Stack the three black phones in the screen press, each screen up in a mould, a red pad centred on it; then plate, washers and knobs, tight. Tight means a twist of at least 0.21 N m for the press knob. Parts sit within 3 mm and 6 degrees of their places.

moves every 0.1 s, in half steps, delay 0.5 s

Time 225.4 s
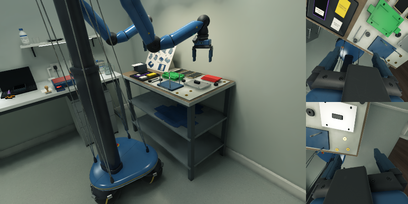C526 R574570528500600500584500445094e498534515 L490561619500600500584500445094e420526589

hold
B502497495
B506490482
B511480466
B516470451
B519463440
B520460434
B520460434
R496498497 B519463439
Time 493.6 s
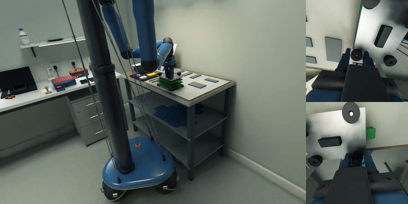C526 R521601554500600500570500429038e491554481 L524602593500600500425500434038e447552574

R498500500500600500500 L500500498500600500500
R498500500500600500500 L500500498500600500500
R500498500500598500500 L500500500500598500500
R500498500500600500500 L498500500500600500500
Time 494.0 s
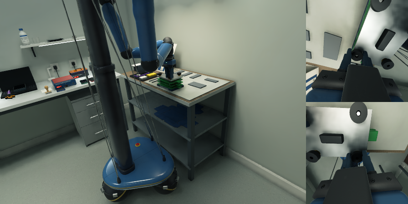C526 R522601554500600500567500426031e491554481 L524602593500600500423500436031e446552574

R500500500500600500500 L500500500500600500500
R500500500500600500500 L498500500500600500500
R500500500500602500500 L498500500500602500500
R500500500500592500500 L500500500500594500500
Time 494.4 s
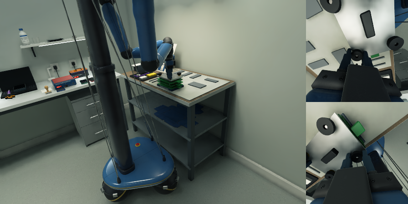C526 R521601554500600500502500400032e491554481 L524602593500600500400500504032e447552574

R500500500500558500500 L500500500500560500500
R500500500500524500500
R500500500500508500500
hold
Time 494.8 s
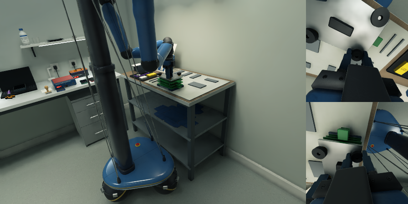C526 R521601554500600500434500425031e491554481 L524602593500600500428500570031e446552574

hold
R500500500500502500512 L500500500500504500512
hold
L500500500500502500500
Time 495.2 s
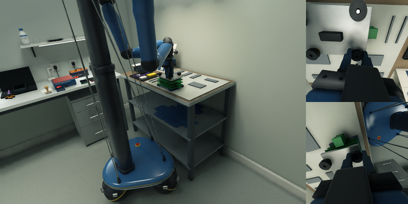C526 R521601554500600500413500451031e491554481 L524602593500600500456500590031e447552574

hold
hold
hold
hold
hold
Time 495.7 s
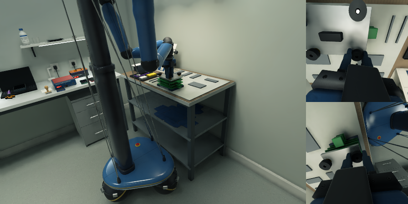C526 R521601554500600500413500451031e491554481 L524602593500600500456500590035e447552574

hold
hold
R502474500500490500500
R504450501500476500503
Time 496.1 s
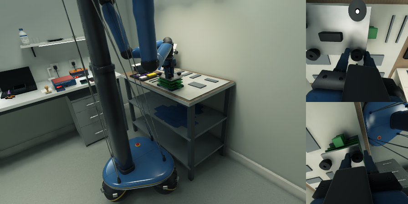C526 R521601554500600500413500451042e491554481 L524602593500600500457500590042e447552574

R505448505500458500500
R507458505500442500500 L498496500500498500500
R509472507500430500500 L496476497500486500500
R511486508500422500500 L495458495500470500503
R511494508500420500500 L493460495500448500500
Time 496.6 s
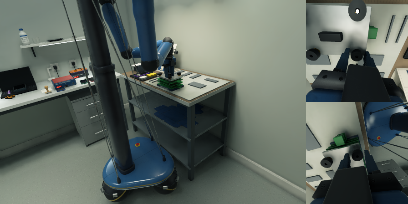C526 R522598554500600500415500447043e491554482 L524602593500600500457500590042e447552574

R509496507500420500500 L491472493500432500500
R509498507500420500500 L489484492500424500500
R511500508500420500500 L489492492500420500500
R511500508500420500500 L487496492500418500500
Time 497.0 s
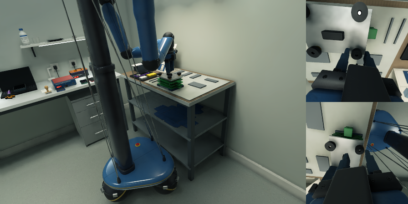C526 R524590556500600501448500415046e492554485 L523598592500600500450500587042e446552574

R511498508500420500500 L489498492500420500500
R511498508500420498500 L489498490500420500500
R511500508500420498500 L487498490500418500500
R511500508500420500500 L487500492500418500500
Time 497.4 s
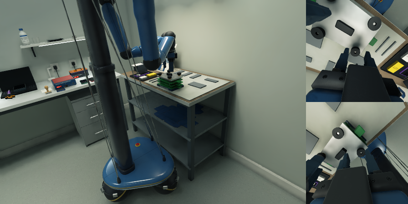C526 R526589557500600500507500400046e494554487 L521593591501600500414500550045e445552574

R511500508500420500500 L489500492498418500500
R511500508500420500500 L489500492498420500500
R511498508500420500500 L489500492500420500500
R511498508500420500500 L487500492500418502500
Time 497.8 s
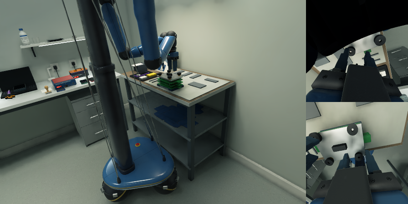C526 R528589559500600500562500422046e495553490 L519592589500600501400501491045e443553573

R511500506500420500500 L487500492500418500500
R511500506500420500500 L489498490500420500500
R509498507500420498500 L489498490500420500500
R511498510500418498500 L487500492500418500500
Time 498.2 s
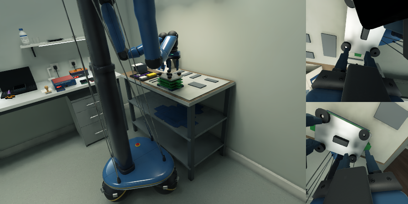C526 R531589561500600500596500472046e496553492 L516593587500600500424500435045e440553572

R511500508500420500500 L487500492500418500500
R511500508500420500500 L489500492500418500500
R509500507500420500500 L489500492500420500500
R511500508500420500500 L487500492498420500500
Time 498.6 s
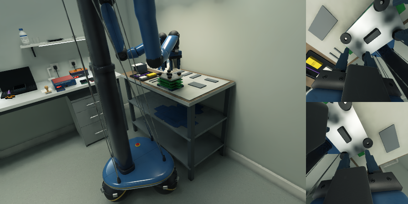C526 R533589562500600500595500532046e498553494 L514592585500600500476500403045e438553572

R511500508500420500500 L487500490498420500500
R511500508500420500500 L489500490500418500500
R511500508500420500500 L489500490500418500500
R511500508500420500500 L489500492500418500500
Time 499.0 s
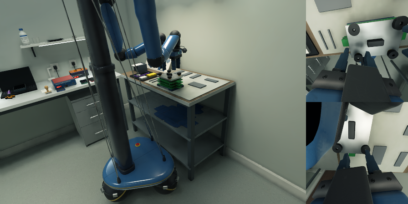C526 R536589564500600500559500581046e499552496 L511592584500600501537501407045e435554571

R511504508502420500500 L489500492500420500500
R511512508502422500500 L489500492500420500500
R509516507500426498500 L487502492500418500500
R507518505500442498500 L487506492500420500500
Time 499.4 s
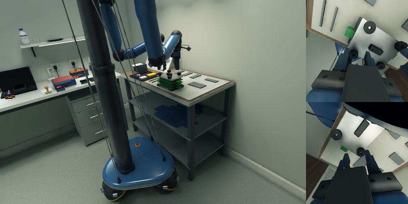C526 R538589566500600500502500600046e500552499 L509593582500600500584500446045e432554571

R504518503500460500500 L489508492500428500500
R502512500500480500500 L493506493500444500500
L495506495500462500500
L496504497500480500500
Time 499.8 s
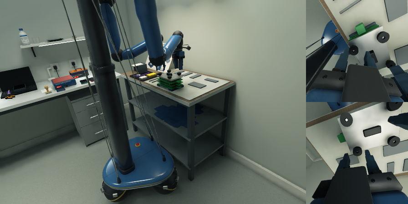C526 R541591568500600500446500584046e502551500 L506593580500600500600500504045e430554570

hold
hold
R498514498 L500514502
R498528498 L500528502
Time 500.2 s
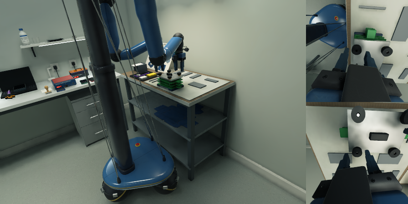C526 R541594568500600500426500567046e502551501 L504594579500600500586500550045e427554570

R498532498 L500530502
R500526500 L500526500
R500516500 L500516500
hold
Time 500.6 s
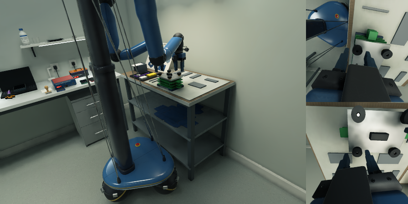C526 R542595568500600500426500568046e502551500 L504595578500600500584500555045e426554570

hold
R500500500500500500474 L500498500500500500474
hold
hold
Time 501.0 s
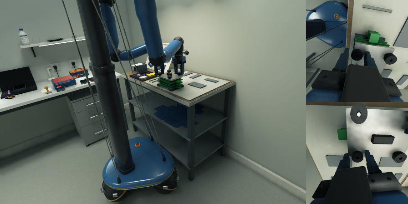C526 R541601568500600500426500568046e501552499 L504601579500600500584500555045e425554570

R500498500
hold
hold
hold
hold
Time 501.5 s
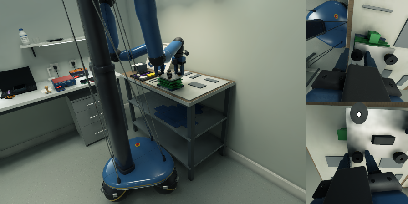C526 R541601568500600500426500568037e501552499 L504601579500600500584500555045e425554570

R500498500500544500500 L500500498500544500500
R500498500500590500500 L500500498500590500500
R500498500500606500500 L500500498500606500500
R500498500500606500500 L500500498500608500500
R500498500500608500500 L500500498500608500500
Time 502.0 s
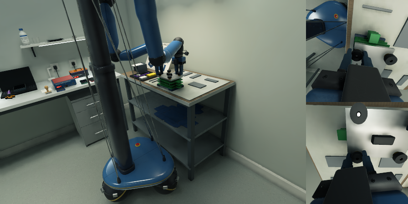C526 R541601568500600500426500568030e501552499 L504601579500600500584500555031e425554570

R500498500500608500500 L500500498500608500500
R500498500500608500500 L500500498500610500500
R500498500500606500500 L500500498500610500500
R500498500500606500500 L500500498500612500500
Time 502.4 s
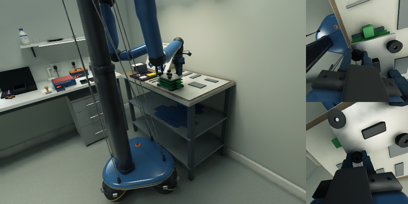C526 R541601568500600500471500596030e501552499 L504601579500600500600500505031e425554570

R500498500500610500500 L500500498500612500500
R500498500500614500500 L500500498500612500500
R500500500500612500500 L498500498500612500500
R500500500500612500500 L498500498500610500500
